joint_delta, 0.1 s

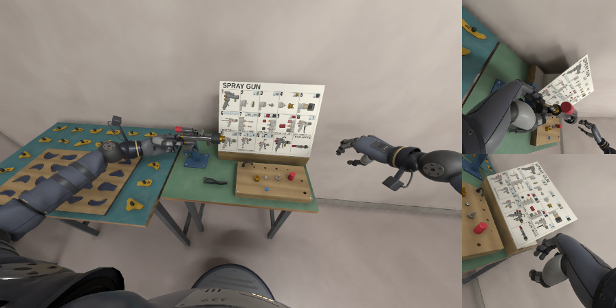R joints 52 85 -62 111 85 -24 -18, 546 -361 972, 41 1 -91, 72 61 33, 30, tips 15 24 125, 24 69 126, 6 69 125, -10 40 66, -22 39 59. L joints 14 65 -23 99 134 -38 37, 530 250 990, 3 -100 1, -90 -2 44, 18, tips 15 -30 125, 24 -63 126, 6 -63 125, -10 -40 66, -21 -39 59. Torso joints 683. Base. Camera 128 10 1393, 67 8 -74, 12 -99 0

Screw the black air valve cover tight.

R501500501500500499501501t500500500i499501500m500500500r500500500l500500500 L672546348480426389826485t500497499i499505499m500502500r500500500l500500499 B500500500
